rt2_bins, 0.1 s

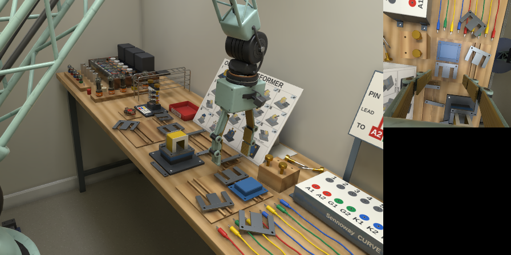R 737 158 100, -1 2 -100, -100 1 1, 106. Camera 104 -513 639, 52 73 -45, 83 -56 5

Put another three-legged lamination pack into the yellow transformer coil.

0 129 127 122 128 128 128 102
